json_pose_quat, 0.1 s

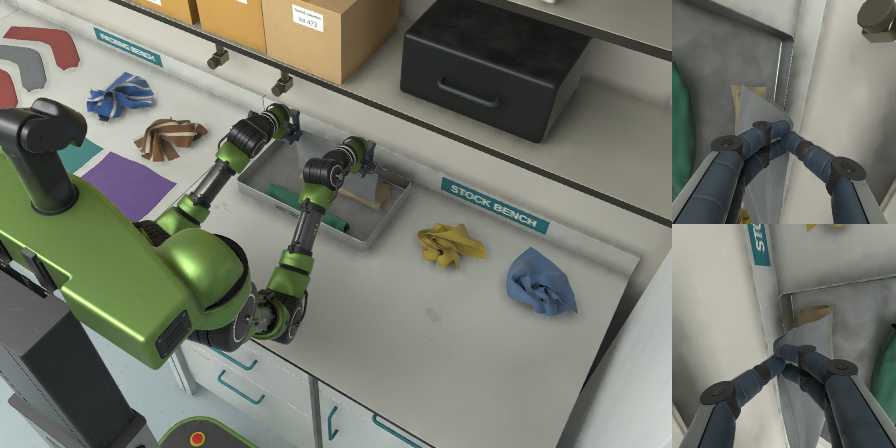R 781 -104 217, 64 0 -76, -76 5 -64, 0, tips 0 -8 145, 12 4 146, -12 4 147. L 778 126 217, 64 0 -77, 77 6 64, 0, tips 0 6 145, 12 -3 146, -12 -3 147. Base. Camera -279 -707 1437, 53 35 -77, 54 -84 -1
{"right": {"position": [0.781, -0.104, 0.217], "rotation": [0.249, -0.649, 0.679, -0.236], "gripper": 0.000, "thumb": [0.000, -0.008, 0.145], "index": [0.012, 0.004, 0.146], "middle": [-0.012, 0.004, 0.147]}, "left": {"position": [0.778, 0.126, 0.217], "rotation": [0.247, 0.644, 0.685, 0.235], "gripper": 0.000, "thumb": [0.000, 0.006, 0.145], "index": [0.012, -0.003, 0.146], "middle": [-0.012, -0.003, 0.147]}, "base": [0.000, 0.000, 0.000]}

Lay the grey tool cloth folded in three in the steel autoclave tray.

{"right": {"position": [0.785, -0.111, 0.204], "rotation": [0.249, -0.656, 0.672, -0.237], "thumb": [0.000, 0.012, 0.134], "index": [0.012, -0.012, 0.139], "middle": [-0.012, -0.013, 0.138]}, "left": {"position": [0.775, 0.119, 0.204], "rotation": [0.250, 0.639, 0.688, 0.234], "gripper": 0.001, "thumb": [0.000, -0.014, 0.134], "index": [0.012, 0.012, 0.138], "middle": [-0.012, 0.014, 0.138]}}
